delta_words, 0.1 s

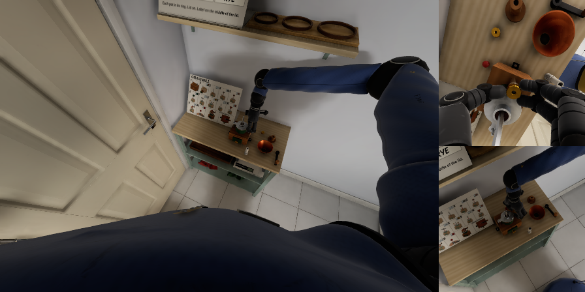R 204 794 628, -1 100 0, -7 0 -100, 20, tips 0 -21 157, 15 22 159, -15 20 158. Base. Camera 930, 0 86 52, 100 0 0

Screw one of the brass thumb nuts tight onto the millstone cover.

R left 2 near 1 ccw 26 close 1t500500500i500500500m500500501 B500500500
